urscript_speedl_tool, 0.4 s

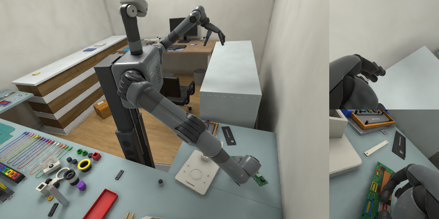R 293 861 557, 0 100 -2, 21 2 98, 4, tips 17 32 108, 25 60 109, 6 45 63, -14 43 56. L 296 352 1209, 0 100 0, -98 0 21, 96, tips 17 13 122, 29 -106 123, 6 -107 125, -18 -107 121. Base. Camera 877, -7 58 81, 99 12 0

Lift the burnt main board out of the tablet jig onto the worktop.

speedl(in_tool([-0.002, -0.001, 0.013, -0.11, 0.02, 0.00]), a=5) # right
rq_move(255) # right
set_thumb([0.000, 0.000, 0.000]) # right
set_index([0.000, 0.000, 0.000]) # right
set_middle([0.000, 0.000, 0.000]) # right
set_ring([0.000, 0.000, 0.000]) # right
speedl(in_tool([0.000, 0.000, 0.000, 0.00, 0.00, 0.00]), a=5) # left
rq_move(0) # left
set_thumb([0.000, 0.000, 0.000]) # left
set_index([0.000, 0.000, 0.000]) # left
set_middle([0.000, 0.000, 0.000]) # left
set_ring([0.000, 0.000, 0.000]) # left
set_base([0.000, 0.000, 0.000])
